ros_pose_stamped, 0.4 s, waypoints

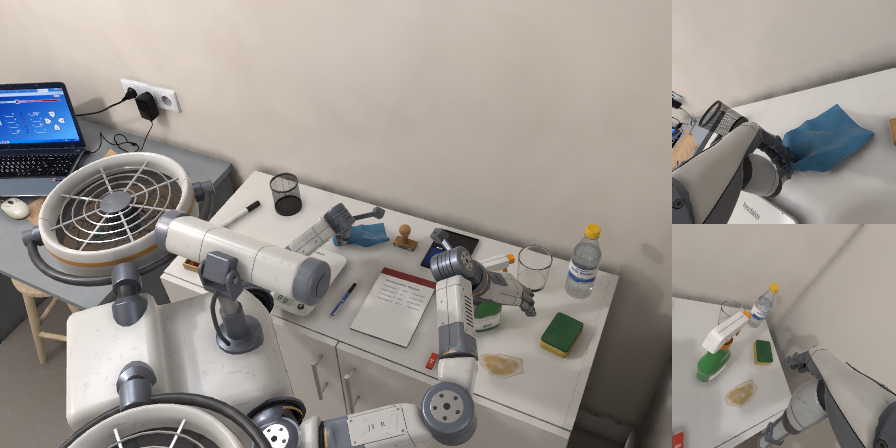R 531 9 232, 0 0 -100, 100 0 0, 96, tips 15 -12 123, 21 106 124, 4 106 125, -13 107 122, -28 104 102. L 346 513 15, -1 2 -100, -9 -100 -2, 0, tips 16 -44 121, 24 -55 125, 6 -52 123, -10 -43 56, -22 -42 51. Camera 95 -703 1303, 14 70 -70, 95 -29 -10
right_pose: {position: {x: 0.5313, y: 0.0087, z: 0.2320}, orientation: {x: 0.707, y: 0.707, z: 0.000, w: 0.000}}
right_gripper: {position: 0.0960}
right_thumb: {thumb_x: 0.0149, thumb_y: -0.0120, thumb_z: 0.1231}
right_index: {index_x: 0.0211, index_y: 0.1056, index_z: 0.1242}
right_middle: {middle_x: 0.0039, middle_y: 0.1063, middle_z: 0.1253}
right_ring: {ring_x: -0.0126, ring_y: 0.1067, ring_z: 0.1216}
right_little: {little_x: -0.0282, little_y: 0.1043, little_z: 0.1022}
left_pose: {position: {x: 0.3456, y: 0.5127, z: 0.0148}, orientation: {x: -0.999, y: 0.047, z: 0.004, w: 0.011}}
left_gripper: {position: 0.0000}
left_thumb: {thumb_x: 0.0165, thumb_y: -0.0436, thumb_z: 0.1214}
left_index: {index_x: 0.0242, index_y: -0.0554, index_z: 0.1246}
left_middle: {middle_x: 0.0056, middle_y: -0.0522, middle_z: 0.1226}
left_ring: {ring_x: -0.0105, ring_y: -0.0428, ring_z: 0.0564}
left_little: {little_x: -0.0218, little_y: -0.0417, little_z: 0.0513}

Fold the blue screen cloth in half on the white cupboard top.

right_pose: {position: {x: 0.5313, y: 0.0086, z: 0.2323}, orientation: {x: 0.707, y: 0.707, z: 0.000, w: 0.000}}
left_pose: {position: {x: 0.3473, y: 0.5168, z: 0.0352}, orientation: {x: -0.994, y: 0.082, z: -0.002, w: 0.066}}
left_thumb: {thumb_x: 0.0192, thumb_y: -0.0705, thumb_z: 0.1074}
left_index: {index_x: 0.0207, index_y: -0.0402, index_z: 0.1182}
left_middle: {middle_x: 0.0053, middle_y: -0.0397, middle_z: 0.1165}
left_ring: {ring_x: -0.0106, ring_y: -0.0423, ring_z: 0.0566}
left_little: {little_x: -0.0213, little_y: -0.0415, little_z: 0.0515}
